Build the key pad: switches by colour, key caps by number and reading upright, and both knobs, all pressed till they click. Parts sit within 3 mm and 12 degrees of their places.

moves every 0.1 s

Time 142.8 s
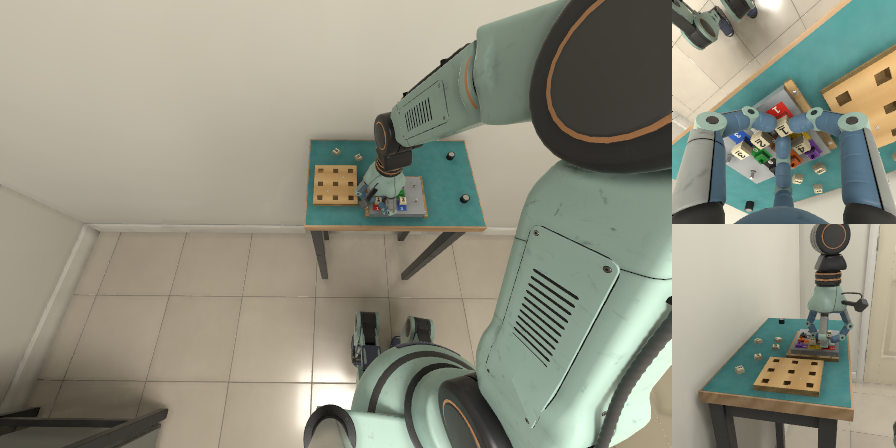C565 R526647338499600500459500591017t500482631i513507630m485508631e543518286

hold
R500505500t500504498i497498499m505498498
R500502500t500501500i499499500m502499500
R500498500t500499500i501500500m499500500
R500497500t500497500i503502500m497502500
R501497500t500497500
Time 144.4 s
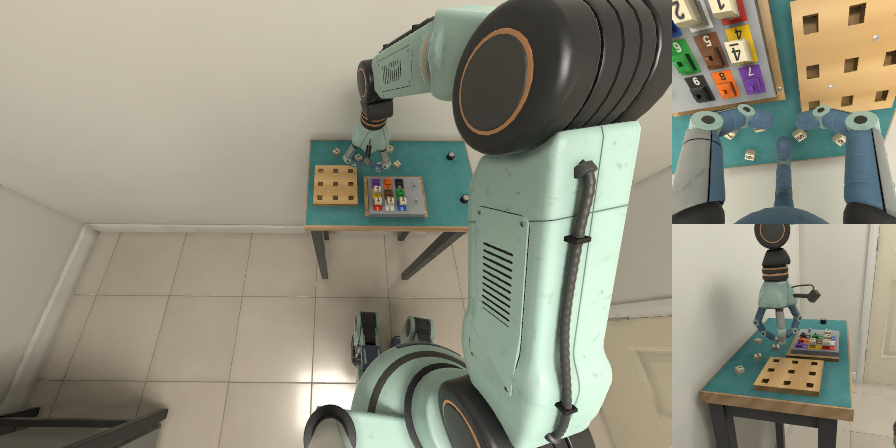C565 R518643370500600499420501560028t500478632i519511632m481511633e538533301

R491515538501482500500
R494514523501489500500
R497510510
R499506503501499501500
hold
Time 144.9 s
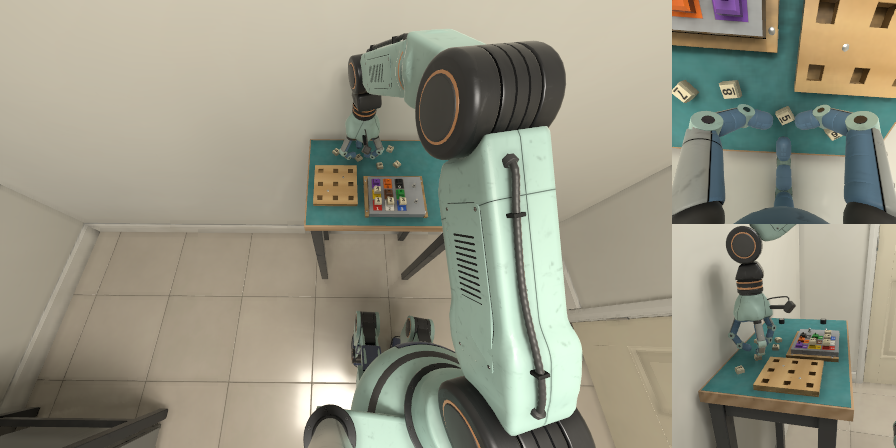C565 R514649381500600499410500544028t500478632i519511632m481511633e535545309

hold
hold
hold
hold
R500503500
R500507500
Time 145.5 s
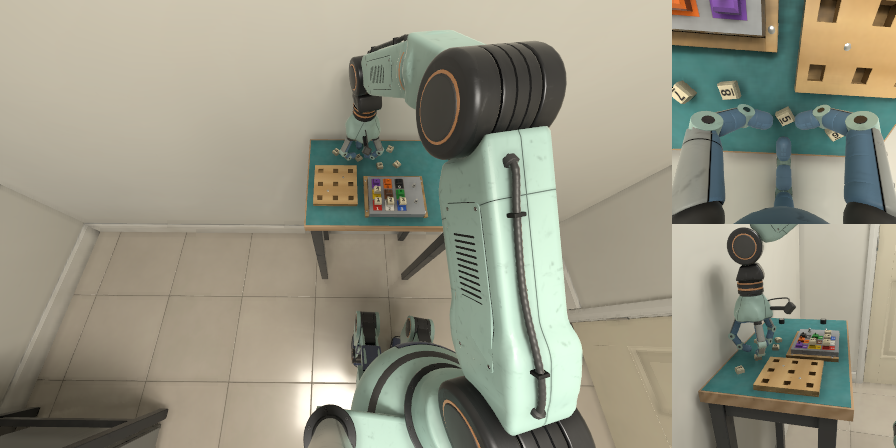C565 R514650381500600500410500544028t500478632i519511632m481511633e535545309

R500510500
R500509500t500505500i496498500m504498500
R500507500
R500504500t500505500i496498500m505498500
R500502500t500504500i496497500m505498500
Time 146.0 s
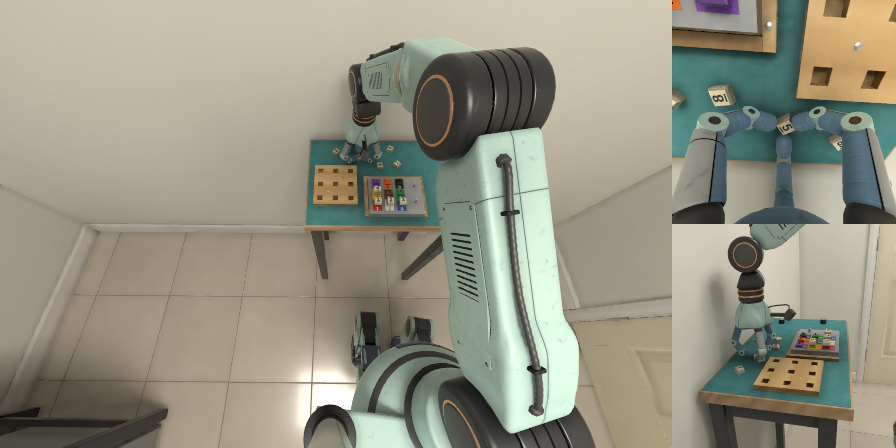C565 R514654381500600500410500544019t500483632i515509632m485509633e535547311

Ri496497500m504498500
Rt500499500i500499500m501499499
Rt500501498i497498497m503498497
Rt500502498i496498496m504497496
Rt500503498i495498497m504497497
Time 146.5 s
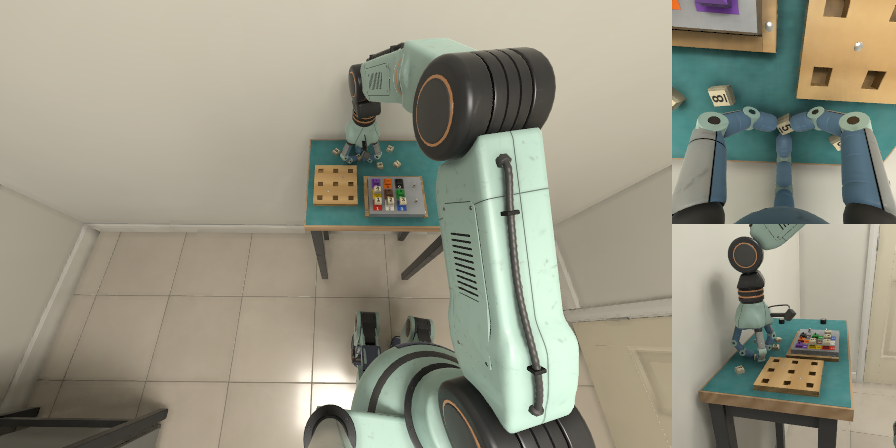C565 R514654381500600500410500544017t500483632i514508632m486508632e535547311

R500499500t500504498i495497497m505497497
R500492500i494497497m506497497
R500484499t500505497i493496496m506496496
R502473496500505499500m507496496
R505467492500513499500
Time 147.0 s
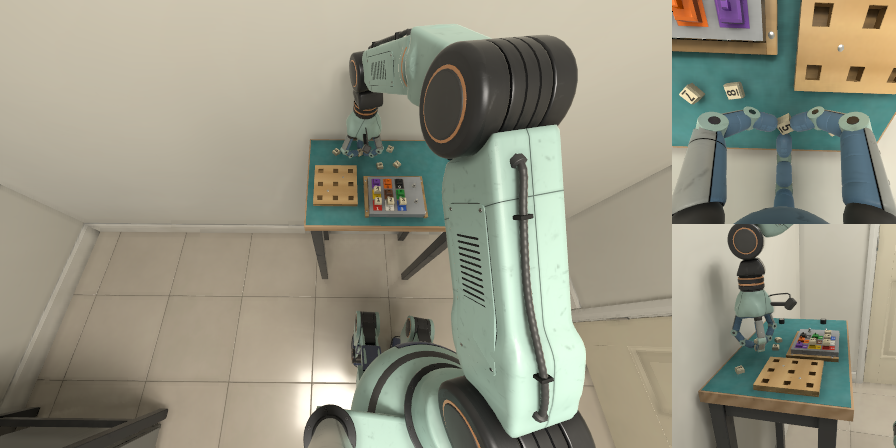C565 R515645380500600500413500549017t500483632i514508632m486508632e535543308

R509477483500524500500
R513491476500535500500
R515499473500541500500
R516500471500543500500
R517500471499543500500
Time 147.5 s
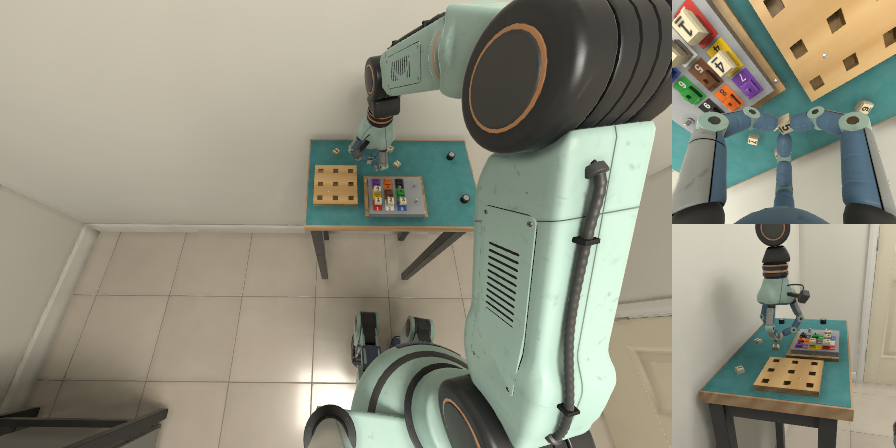C565 R523641367500600501464499593017t500483632i514508632m487508633e540530299

R516499471499543500500
R516500471499544499500
R516500471500543499500
R516500471500543500500
R515499473500543500500
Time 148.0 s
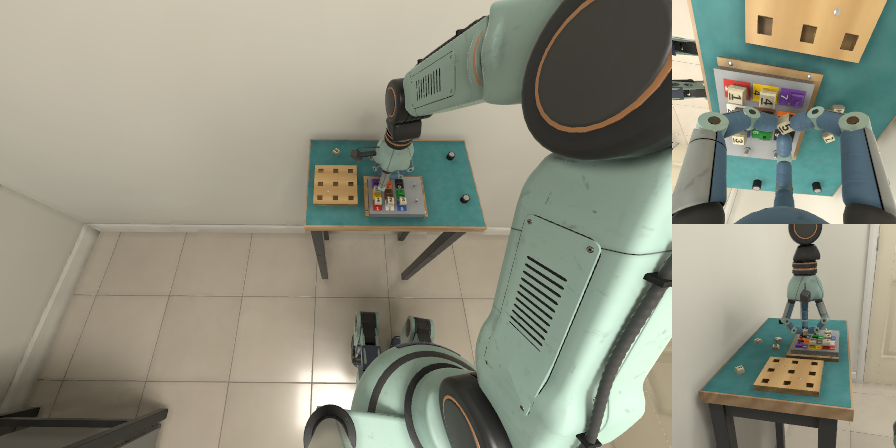C565 R532642351500600500543500590017t500483632i514508632m487508633e545521290

R511499481499543499500i492496495m506495495
R506501488499539499500
R502505495500529500500
R501508499500518500500
R500507500499509500500
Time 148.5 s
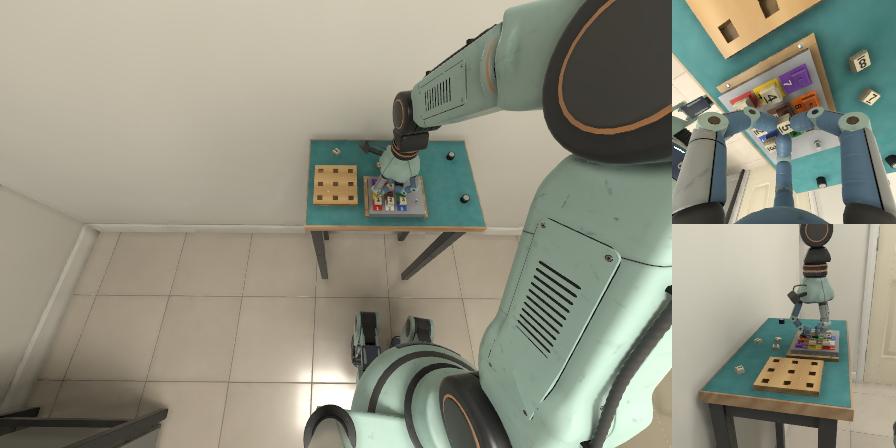C565 R534644346500600500584500555017t500483632i514508632m486508632e546519287

R500504500
R500502500
hold
hold
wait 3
R500502499500501500500
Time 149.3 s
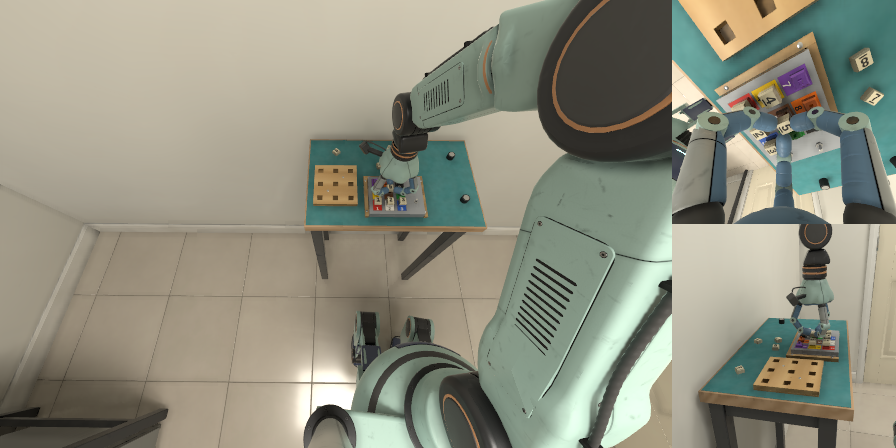C565 R534644347500600499584500554017t500483632i514508632m486508632e546520288

R500503499
R500504500
R500505500
R500507500
R500508500
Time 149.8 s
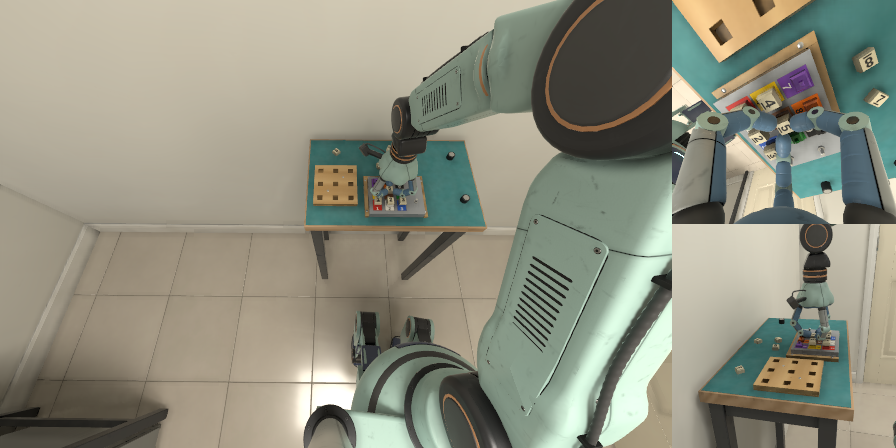C565 R534646347500600500585500553017t500483632i514508632m486507632e546521290

R500509500
R500509500m508496496
hold
hold
R500504500t500503499i496498498m504498498
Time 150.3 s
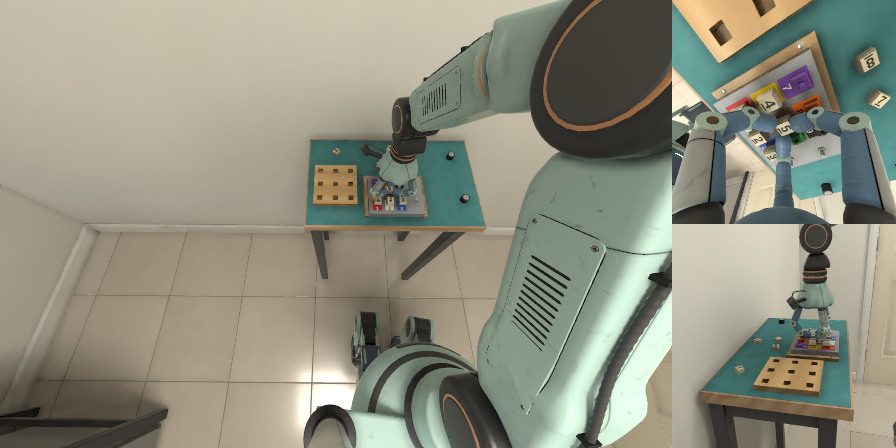C565 R534647347499600499585501553017t500483631i514508631m486508631e546521290

R500500500t500500501i499500500m500499500
R500499500t500498500i502501500m498501500
R500498500
R500493500
R499489504500499500500t500499500i502501500m498501500
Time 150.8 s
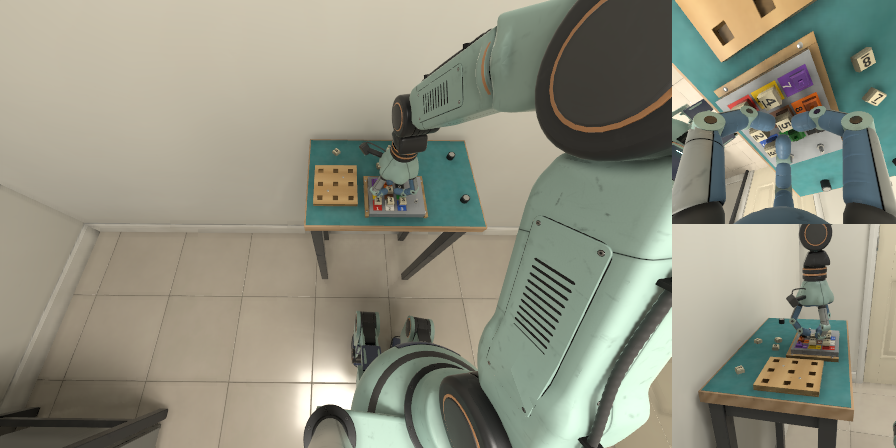C565 R534644347500600499585501553021t500481631i516509631m484508632e546520289

R496496526500495500500t500499501i502501501m498502501
R494508549500490500500t500497501i503502501m497502501
R492515561500487500500m498502501
R492515558501487500500
R495510535m499501500
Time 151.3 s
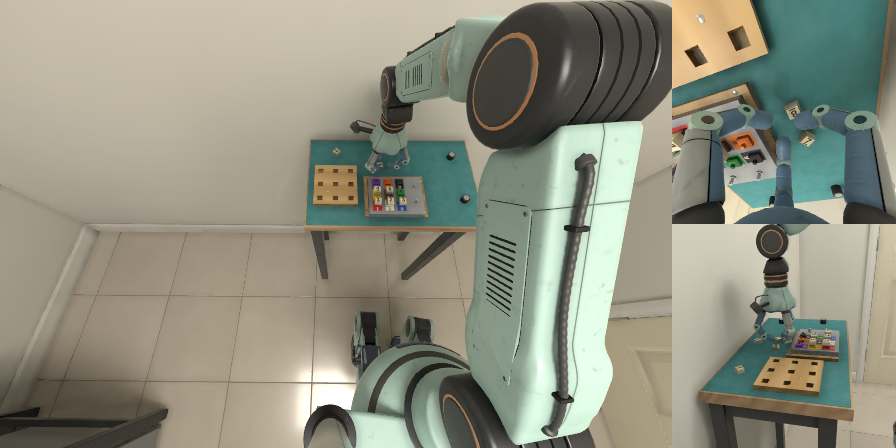C565 R530649372500600499573501568027t500478632i519511632m481511633e543534302

R498506513501497500500
R500502502
R500501500501500500500
hold
hold
hold
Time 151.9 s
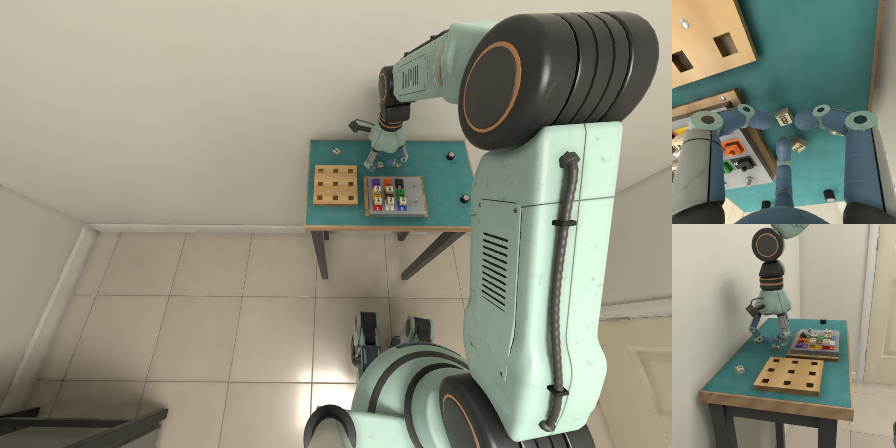C565 R530650373500600500573500569028t500478632i519511632m481511632e543537305

R501503499
R501507499
R500510499
R500510500t500505500i496498500m504498500
R500507500
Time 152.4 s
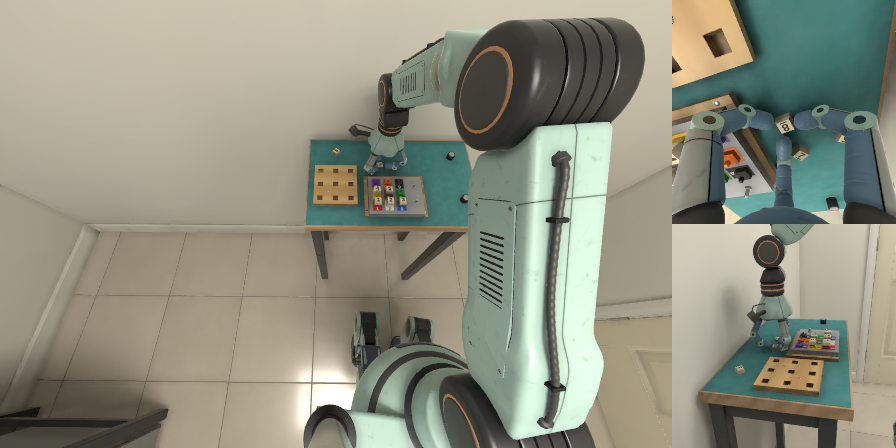C565 R530654373500600500573500569024t500480632i517510632m482510632e543538306

R500503500t500505500i496498500m504498500
R500501500t500504500i496498500m504498500
R500501500t500503500i496498500m504498500
Rt500499500i499500500m501500500
Rt500501498i497498497m503498497
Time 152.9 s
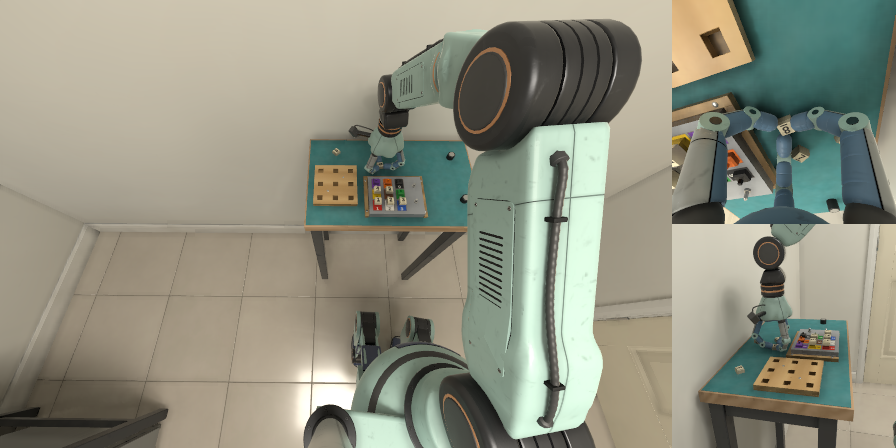C565 R530654373500600500573500569018t500483633i514509633m485509633e543539306

Rt500502498i496497497m504497497
Rt500503498m505497497
R500499500i495497497
R500492500t500504499i494497497m506496497
R500484500t500505498i493496496m506496496
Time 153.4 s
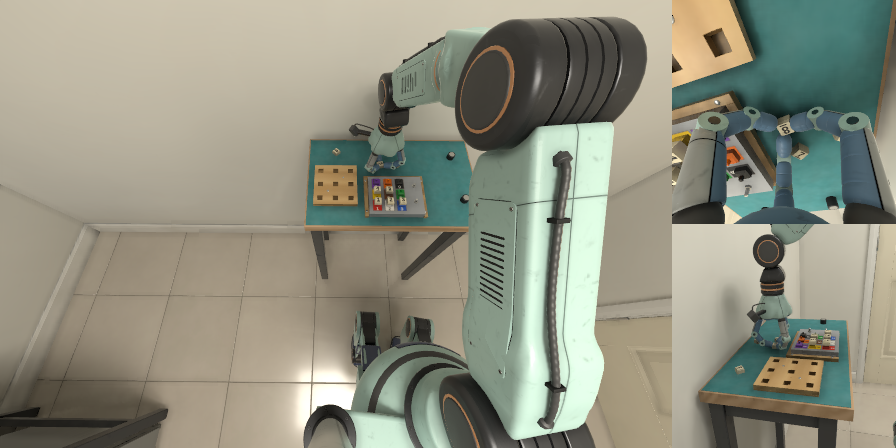C565 R530652373500600500573500569017t500483632i514508632m486508633e543538306

R501472497500495500500m507495495
R501467493500488500500
R503476487500476500500
R504492482499465500500
R505499479499460501500
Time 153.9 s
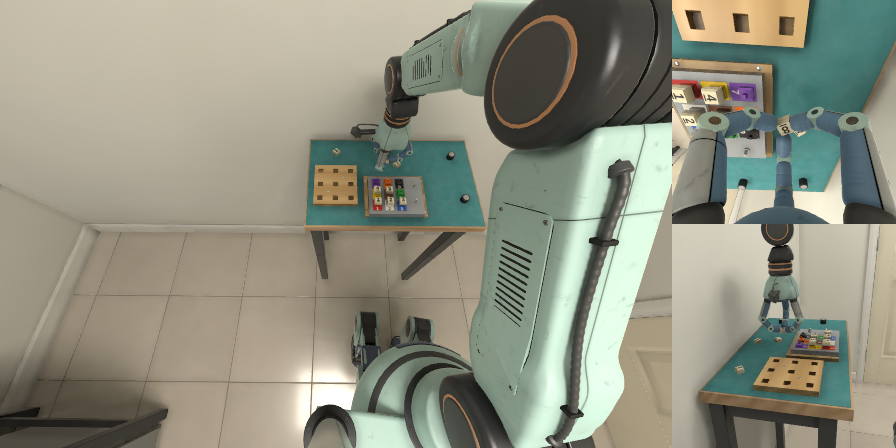C565 R531642368500600500545500589017t500483632i514508632m486508633e544529299

R505500478500459501500
R505500478500458500500
R505500479499458500500
R503500485499459500500
R502501491500462500500
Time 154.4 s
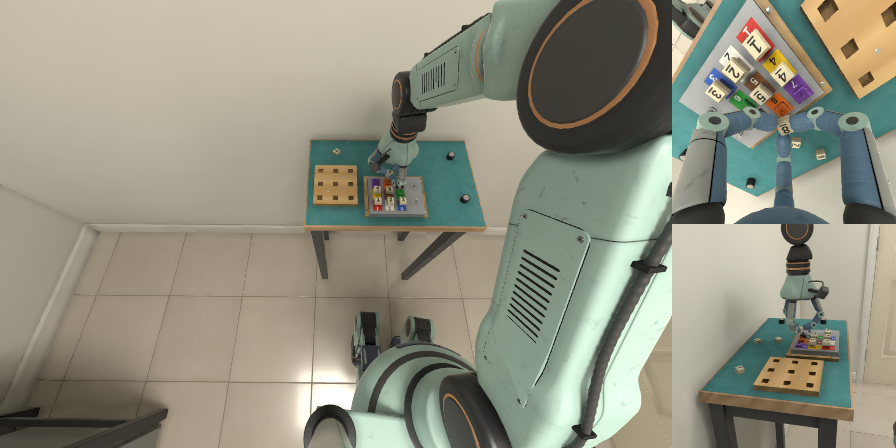C565 R534642356500600500463500593017t500483632i514508632m486508633e546523292

R501504496500471500500
R500508499500482500500
R500508500499492500500
R500504500t500503498i495497497m505496496
R500502500500500500500
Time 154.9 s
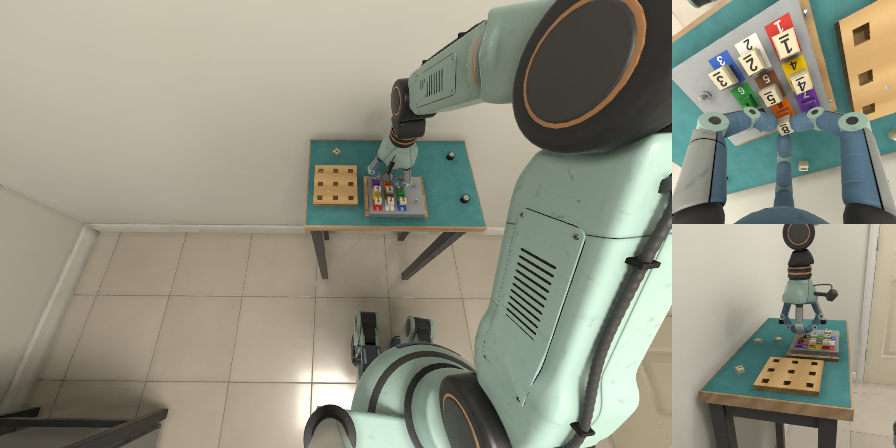C565 R534644356500600500442500582017t500483632i514508632m486508633e546524293

hold
R500500500
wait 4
R500501500500499500500
R500502500
R500503499
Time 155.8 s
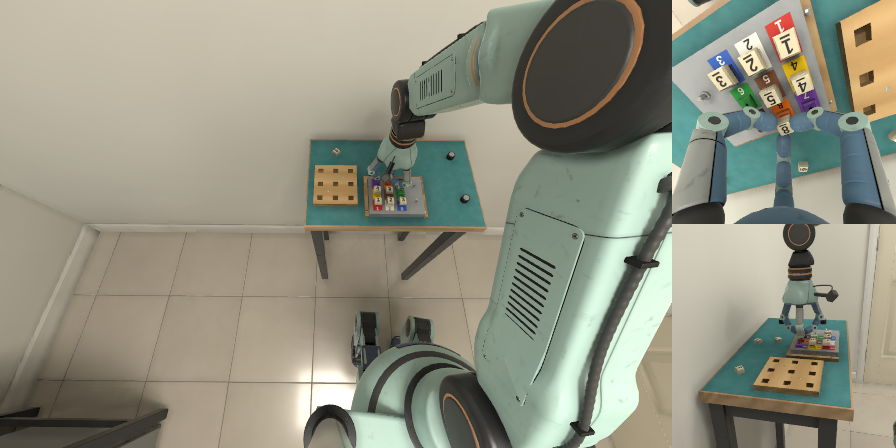C565 R534645356500600500442500581017t500483632i514508632m486508633e546524293

R500505499
R500507500
R500507500
R500508500
Rt500504498i495496497m506496497
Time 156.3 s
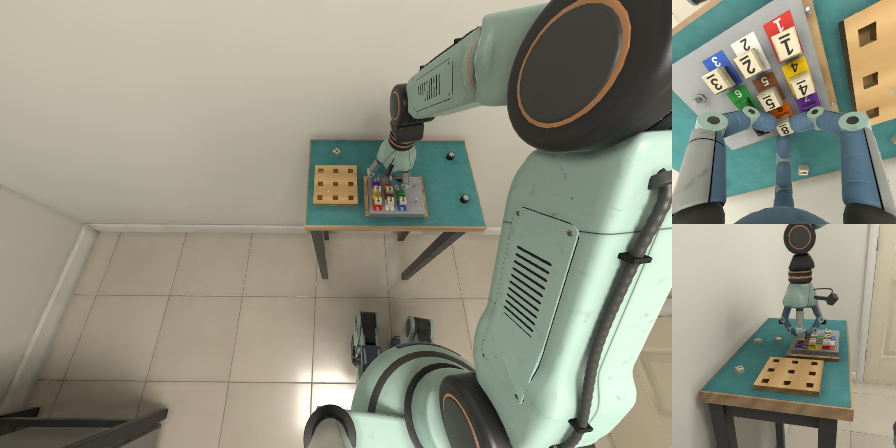C565 R534647356500600500442500581017t500483632i514508631m486508631e545525295

Rt500505499i494496498m506496497
Rt500505498i494496497
hold
Rt500504499i495497498m505496498
R500502500t500501500i498499500m502499500
R500499500t500499500i501500500m499500500
R500498500t500496500i503502500m497502500
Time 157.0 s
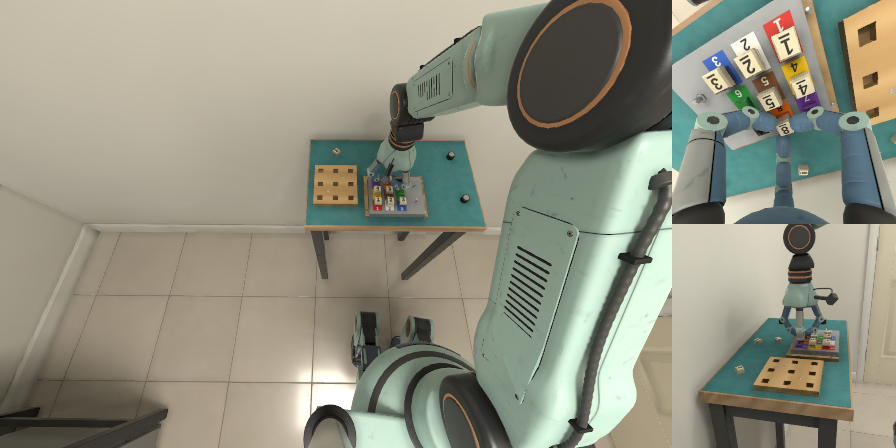C565 R534646356500600500442500581018t500482632i514508632m486508632e545525294

R500497500
R500492500i503502500m497502500
R502489503500497500500
R509497519500484500500t500499501i502502501m498501501
R518509536500470500500
